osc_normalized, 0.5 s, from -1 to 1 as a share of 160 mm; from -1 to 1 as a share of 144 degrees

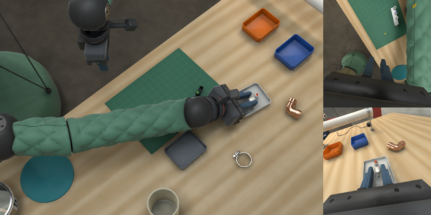R 1130 48 21, 57 68 -45, 77 -64 0, 22. L 759 -97 226, 0 1 -100, 36 -93 -1, 20. Camera 1171 -609 1201, -21 41 -89, 92 38 -4

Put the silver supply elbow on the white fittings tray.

[-0.065, -0.073, 0.217, -0.001, 0.004, 0.000, 0.60, -0.001, 0.002, 0.000, 0.000, 0.000, 0.000, 0.64]
